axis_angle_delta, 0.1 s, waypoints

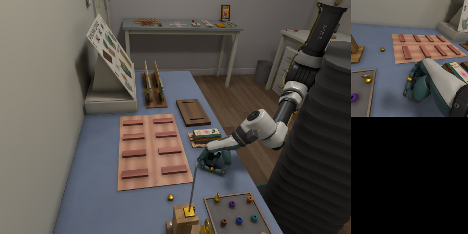R 407 -330 757, 44 10 -89, 22 -97 0, 6, tips 17 31 107, 18 61 108, 6 43 74, -10 40 66, -21 39 59. Base. Camera 892 -176 1310, -70 -44 -57, -56 82 5

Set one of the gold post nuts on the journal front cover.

position: 0.0 -0.1 0.0; gripper: 0.5; thumb: 0.0 -0.1 -0.1; index: 0.0 -0.1 0.0; middle: 0.0 0.1 0.0; ring: 0.0 0.0 -0.1; little: 0.0 0.0 0.0
base: 0.0 0.0 0.0
